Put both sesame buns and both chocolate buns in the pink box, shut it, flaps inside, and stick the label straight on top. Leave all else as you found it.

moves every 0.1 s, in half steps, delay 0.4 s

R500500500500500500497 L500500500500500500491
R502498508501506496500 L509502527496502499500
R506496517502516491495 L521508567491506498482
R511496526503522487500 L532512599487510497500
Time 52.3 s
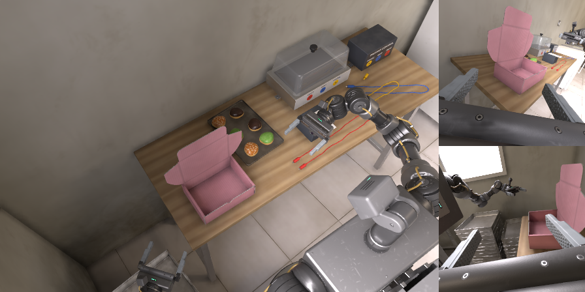C557 R556780434426507433432494573110e660800452 L440799347529507595596504471110e471812247

R512498530502524485497 L534512609484512496489
R510498531504526483500 L534512609483510496500
R509496529504526483500 L531512606485510498491e450490581
R511496528504524483500 L533512605485510498500e456494594
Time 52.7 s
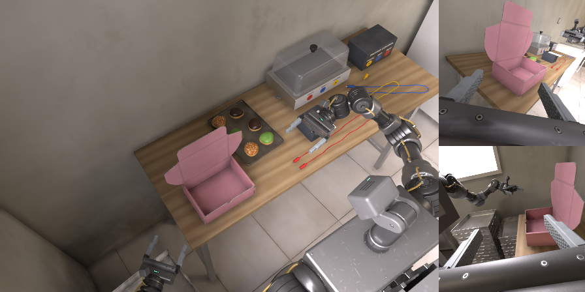C557 R556779435422511438437496578105e661800452 L442800355532510594595501468092e469812250

R512496530504524484495 L534512609484510496493e458494604
R512496532504524484500 L531510597481510499500e464488600
R514496530502526485497 L526506578480508503500e467480589
R514494530504526484500 L518496547478506510500
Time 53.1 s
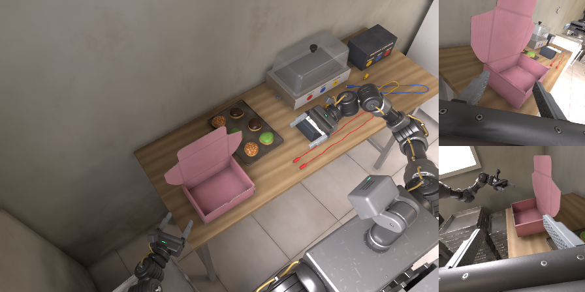C557 R558779441415522453452501588102e667796452 L449802376540519590592495461075e459810264

R513496528504524484500 L512488514473506515500
R513496528504524483500 L504480484470504520500e459418510
R514496530502526483495 L499476473469504522500e458400498
R516496529504524484500 L498476468467502523500e464396497
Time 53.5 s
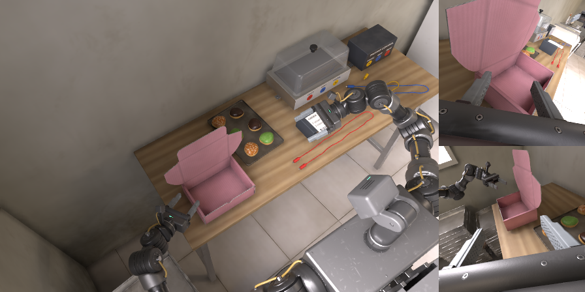C557 R561778448411532469468503595094e671791453 L455804395545531584589490456068e451807284

R516496529504524484500 L497476466467502523500e471404509
R516498529504524483500e508452508 L497476466467504523500e478410518
R513496528502524485500e510444508 L498476468469504522500e483410521
R513496528504524484495e510442506 L498474468469504522500e484396517
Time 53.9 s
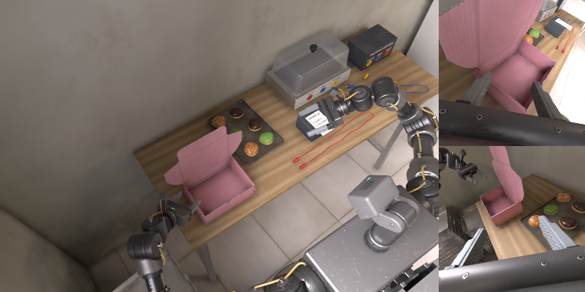C557 R563777454411543485485504599089e673785454 L456800392542553574589493455068e443793288

R515496527504522484500e503448505 L498476469471504522500e492392508
R514496523503520487500e501456506 L497478472476502519500e497400505
R510498514e500474502 L497486482485500512500e500438502
hold
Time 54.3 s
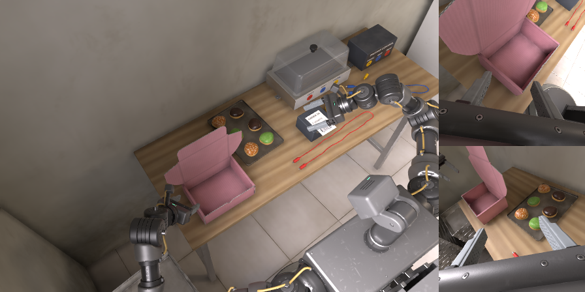C557 R566777459415553501502502600084e675776456 L456796385533574559589497454068e438774291

hold
hold
hold
B502500506
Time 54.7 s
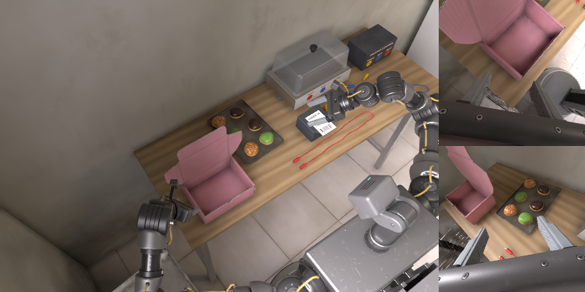C557 R569776463420558511513500599084e675768457 L455792381524585547589501454068e437755292

B505500519
R496500499 L498500499 B510500537
B514501553
L495502497 B517501564
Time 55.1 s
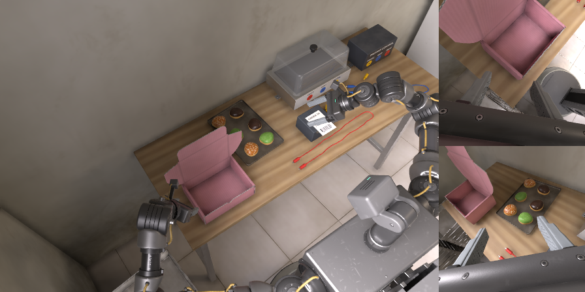C557 R569776463420559511513500599084e676768457 L455792381524585547589500454068e438755292

R496500499 L497502497 B518501569
B518501568
B517501563
B514501552
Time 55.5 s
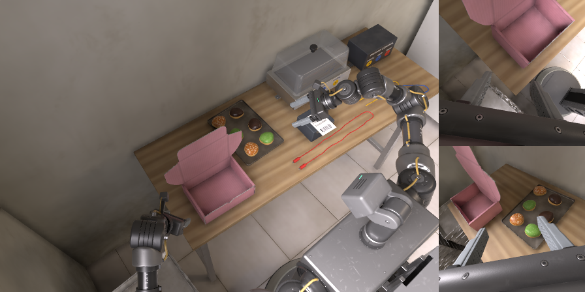C557 R549776463419558501501500600084e660768466 L446792367518585549593501464068e439755280

B510501538
L502498501 B505500520
R506498500 L505498503
R507500502 L503498505
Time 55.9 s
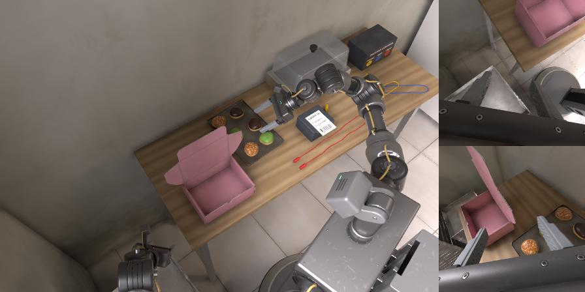C557 R517776457420559485482500598084e625768482 L435792343509585552599500483068e445755256

R505500503
hold
hold
hold
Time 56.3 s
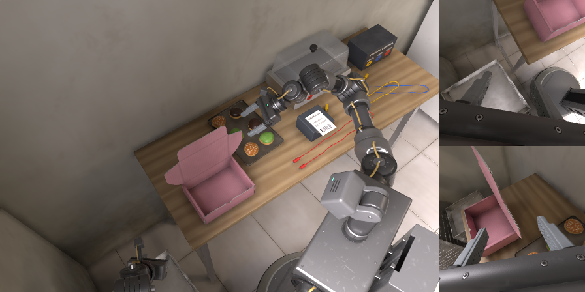C557 R509776454421559481477500597084e611768486 L433792336506585553599500488068e448755247

L502498500
hold
hold
hold
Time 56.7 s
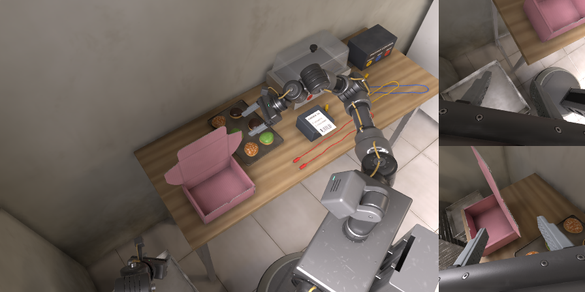C557 R510776454421559481477500597084e612768486 L432792337506585553599500488068e448755248

R507524504499508488500e496484501
R515548511500518477500e494476501
R519562516501522471500e486470502
R519562516501522471500e482468503
R518562514500522469500e478466502
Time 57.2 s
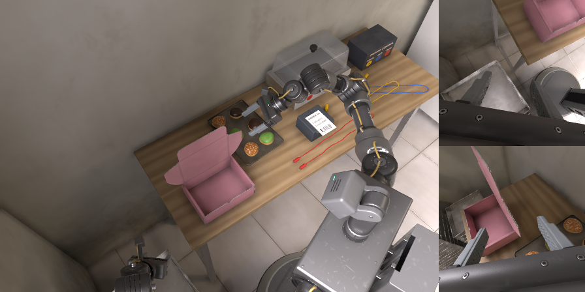C557 R510776454421558481477500597084e612768486 L433792337506585553599500488068e448755248

R520562513500524469500e473468501
R520562513500524469500e467472498
R520560513501522471500e468474498
R520560513501522471500e466472496
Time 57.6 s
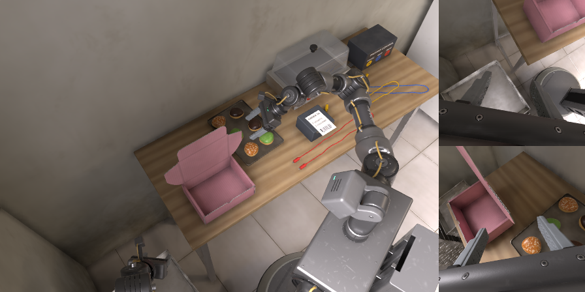C557 R513787457431572491490503599084e610762486 L433792337506585553599500488068e448755248

R522560513500522469500e466468496
R518562512499520471500e463470493
R513566511500518477500e469476493
R504574507500510485500e476492496
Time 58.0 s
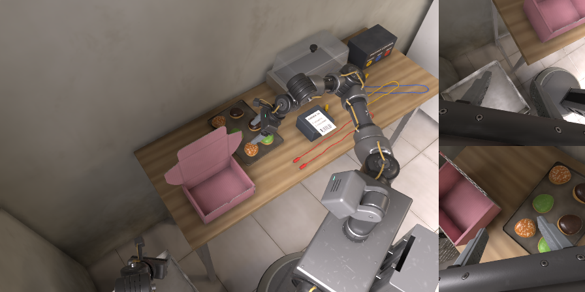C557 R517800459447585501507503600084e604757486 L433792337506585553599500488068e448755248

R497576505500504494500e485502498
R497554503e491506498
R499522502500502500500
R500500500
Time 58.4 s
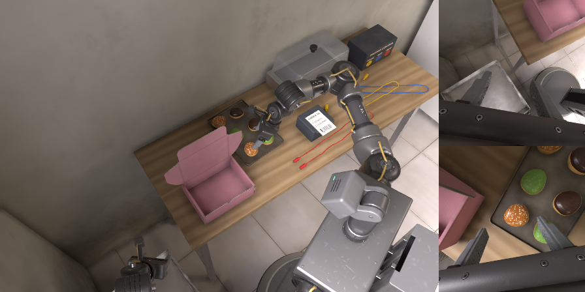C557 R520813462464593507522501598084e598751485 L433792337506585553599500488068e448755248

hold
hold
R493524504e491500498
R485546508500500500496e485508498
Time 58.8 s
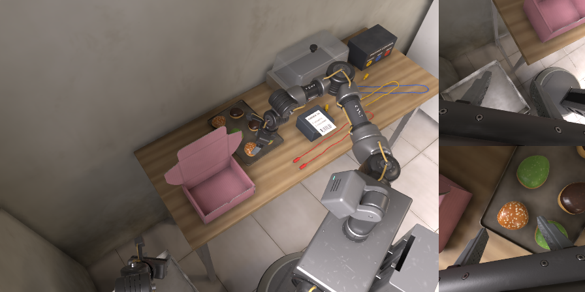C557 R520824463467594508524500597084e595752484 L433792337506585552599500488068e448755248

R482558509e483520498
R484556508500498500492
R485544506
R491532504
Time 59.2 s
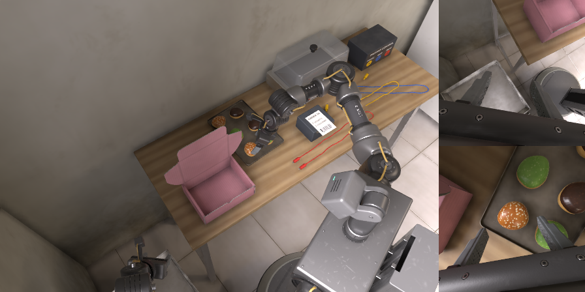C557 R519825463467594508524500597084e595751484 L433792337506585553599500488068e448755248

R494516501
R498506500
hold
R500500500500500500480
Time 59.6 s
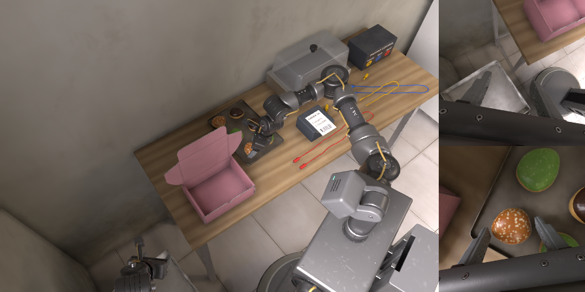C557 R516836465468594508524500597076e592756484 L433792337506585553599500488068e448755248

hold
hold
hold
hold
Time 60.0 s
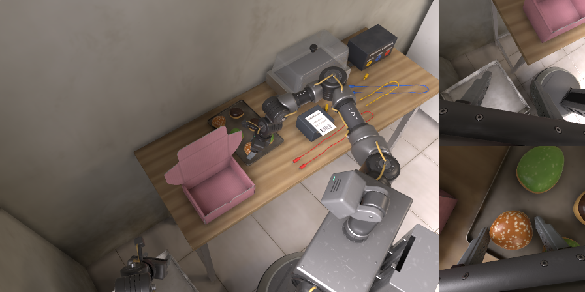C557 R515838465468594508524500597076e591758484 L433792337506585553599500488068e448755248

hold
R502464500
R504428499
R505406495
R505414486e505436495
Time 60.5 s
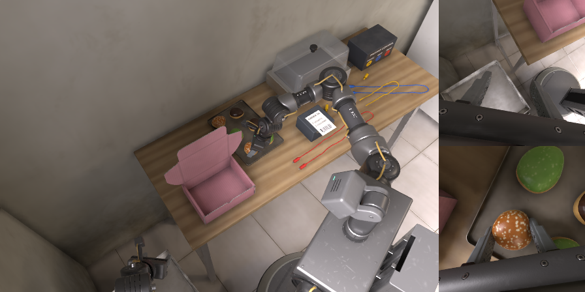C557 R515838465468594508524500597056e591758484 L433792337506585553599500488068e448755248

R501428465500498502500e495430489
R497446441500496502500
R493462415500494502500e462446479
R487470402500492502500e446446473
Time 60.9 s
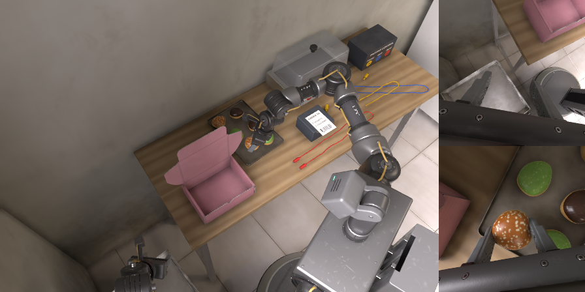C557 R516824464467594508524500597056e592751484 L433792337506585553599500488068e448755248

R478480398500490502500e434454467
R469484403499490502500e427470463
R455490412499492504500e422478460
R441492422499492504500e419486457
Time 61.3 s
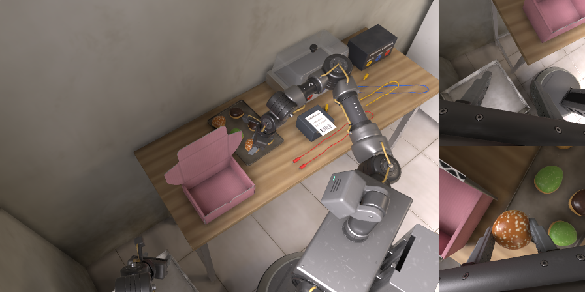C557 R515814451465594507521500598056e589739481 L433792337506585552599500488068e448755248

R424498431501492504500
R414500437500492502500
R407502441501490504500
R405504444499490504500
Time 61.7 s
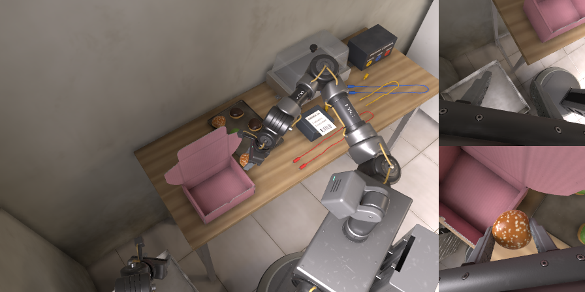C557 R508811432463593505515500599056e574732473 L433792337506585553599500488068e448755248

R403504444499492504500
R405504444499492504500
R403502442501492506500
R408502447501492506500
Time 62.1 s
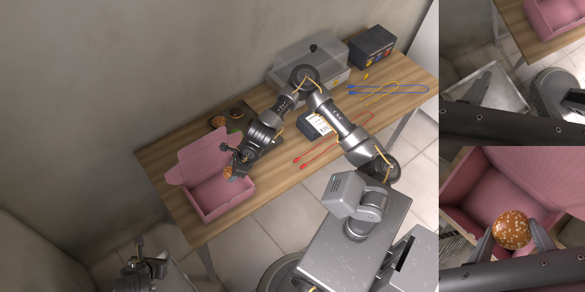C557 R490811420461592504508500600056e557732463 L433792337506585552599500488068e448755248

R440502466501494504500
hold
R499498502
hold
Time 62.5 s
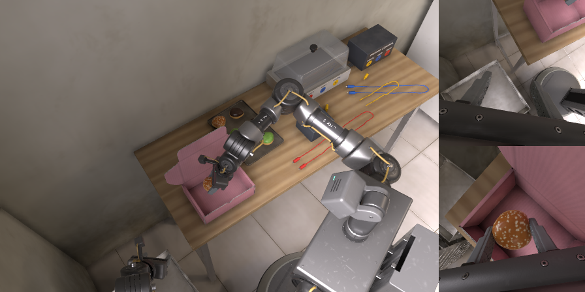C557 R471812408459591501503500600056e543735451 L433792337506585552599500488068e448755248

hold
hold
R496530507
R492562517
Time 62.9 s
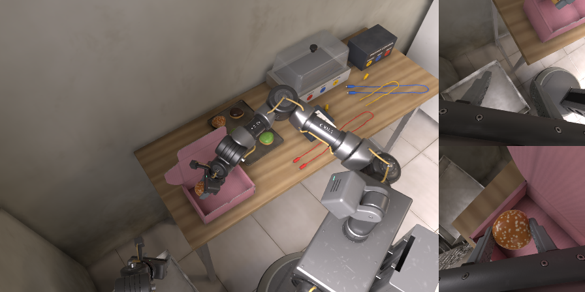C557 R466812405458591501501500600056e538736446 L433792337506585552599500488068e448755248

R489580521
R488576519
R490572517
R493564512
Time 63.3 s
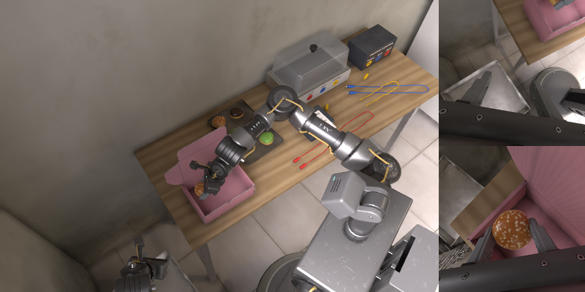C557 R465816406458591501501500600056e538737446 L433792336506585553599500488068e448755248

R496550509
R499536504500500500516
hold
R502506500
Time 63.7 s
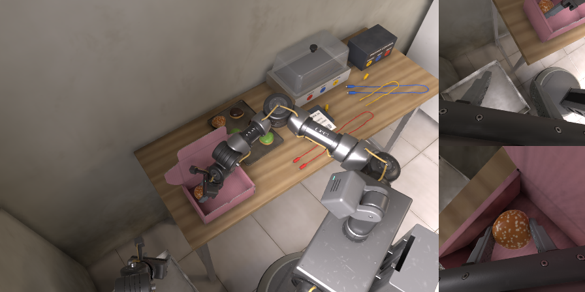C557 R463831410458591501501500600056e536748447 L433792337506585553599500488068e448755248

hold
R500500500
hold
hold
